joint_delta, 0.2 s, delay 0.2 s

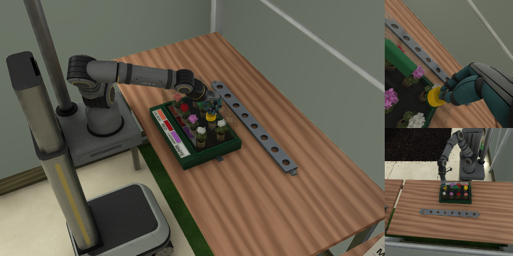R joints 122 35 92 109 -16 40 -31, 403 -252 187, 3 1 -100, 100 0 3, 0, tips 13 34 104, 17 45 105, 3 43 106. Torso joints 533. Base. Camera -103 -1146 1116, 31 64 -70, 90 -44 -1

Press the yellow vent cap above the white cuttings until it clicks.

R492506483514494480497501t501512496i499491498m501496498 B500500500
